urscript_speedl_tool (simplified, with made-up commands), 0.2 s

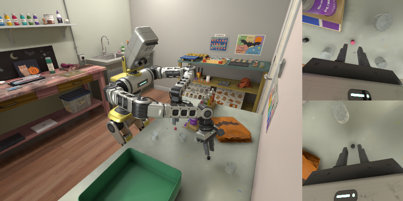R 266 576 566, 17 97 -20, -77 0 -63, 31. L 135 568 815, 0 100 1, -58 1 -81, 31. Base. Camera 632, -2 45 89, 100 4 0

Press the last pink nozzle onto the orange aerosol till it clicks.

right: speedl(in_tool([0.000, 0.000, 0.000, 0.00, 0.00, 0.00]), a=5)
right: rq_move(184)
left: speedl(in_tool([-0.001, 0.002, 0.040, 0.00, 0.00, 0.00]), a=5)
left: rq_move(182)
set_base([0.000, 0.000, 0.00])
